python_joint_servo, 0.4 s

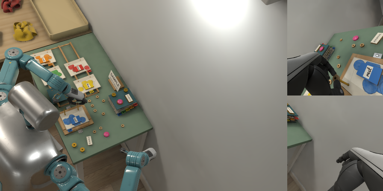R joints 120 93 -87 125 -103 75 -142, 468 -413 175, 0 0 -100, 100 -9 0, 72, tips 15 -12 123, 16 106 124, 6 44 74. L joints 96 52 -85 134 59 -66 47, 456 111 75, 0 0 -100, -77 64 0, 5, tips 17 -32 106, 18 -60 107, 6 -43 69. Torso joints 172. Base. Camera -115 -720 1665, 47 33 -82, 70 -70 12
right.servo_j([2.102, 1.629, -1.526, 2.190, -1.793, 1.316, -2.473])
right.gripper.move(0.072)
right.move_thumb(0.015, -0.012, 0.123)
right.move_index(0.016, 0.106, 0.124)
right.move_middle(0.006, 0.044, 0.074)
left.servo_j([1.683, 0.908, -1.477, 2.346, 1.030, -1.153, 0.826])
left.gripper.move(0.005)
left.move_thumb(0.017, -0.032, 0.106)
left.move_index(0.018, -0.060, 0.107)
left.move_middle(0.006, -0.043, 0.069)
torso.move(0.172)
base.move(0.000, 0.000, 0.000)

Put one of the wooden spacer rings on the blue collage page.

right.gripper.move(0.071)
left.servo_j([1.669, 0.908, -1.484, 2.344, 1.010, -1.146, 0.828])
left.gripper.move(0.004)
left.move_thumb(0.018, -0.033, 0.106)
left.move_index(0.018, -0.058, 0.106)
left.move_middle(0.006, -0.043, 0.070)
